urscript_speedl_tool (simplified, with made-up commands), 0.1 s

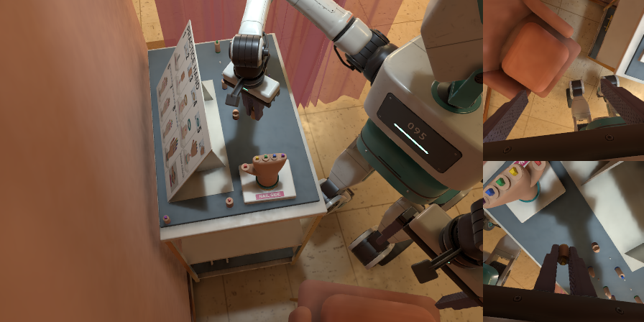R 25 797 557, 8 99 11, -82 0 57, 17. L 299 665 123, 0 100 0, -60 0 80, 128. Base. Camera 1742, -1 89 46, 100 1 0

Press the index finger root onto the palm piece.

right: speedl(in_tool([0.131, -0.172, -0.111, 0.16, -0.07, 1.22]), a=5)
right: rq_move(240)
left: speedl(in_tool([0.000, 0.000, 0.000, 0.00, 0.00, 0.00]), a=5)
left: rq_move(0)
set_base([0.000, 0.000, 0.00])
